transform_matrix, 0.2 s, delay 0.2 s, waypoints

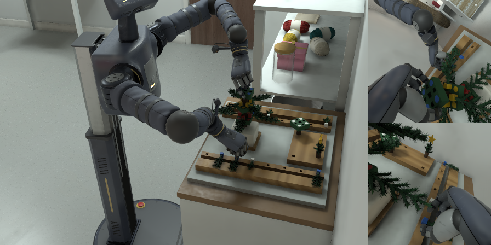R 457 -107 77, 4 27 -96, 99 -16 0, 16, tips 15 25 124, 15 69 126, 6 43 74, -10 40 66, -21 39 59. L 471 48 252, 38 -6 -92, 16 99 0, 34, tips 15 -13 124, 15 -80 126, 7 -45 63, -10 -42 56, -22 -41 51. Base. Camera 559 -1404 1100, -19 81 -56, 98 19 -5
right matrix: 0.151 0.988 0.045 0.457 0.950 -0.157 0.271 -0.107 0.274 0.002 -0.962 0.077; gripper: 0.016; thumb: 0.015 0.025 0.124; index: 0.015 0.069 0.126; middle: 0.006 0.043 0.074; ring: -0.010 0.040 0.066; little: -0.021 0.039 0.059
left matrix: -0.910 0.160 0.382 0.471 0.148 0.987 -0.061 0.048 -0.387 0.001 -0.922 0.252; gripper: 0.034; thumb: 0.015 -0.013 0.124; index: 0.015 -0.080 0.126; middle: 0.007 -0.045 0.063; ring: -0.010 -0.042 0.056; little: -0.022 -0.041 0.051
base: 0.000 0.000 0.000

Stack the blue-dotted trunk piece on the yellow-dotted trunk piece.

right matrix: 0.150 0.988 0.045 0.457 0.950 -0.157 0.271 -0.107 0.274 0.002 -0.962 0.078; thumb: 0.015 0.024 0.124; little: -0.022 0.039 0.058
left matrix: -0.910 0.160 0.383 0.471 0.148 0.987 -0.061 0.048 -0.388 0.001 -0.922 0.248; gripper: 0.019; thumb: 0.016 -0.026 0.122; index: 0.016 -0.067 0.124; ring: -0.010 -0.043 0.056; little: -0.021 -0.041 0.051
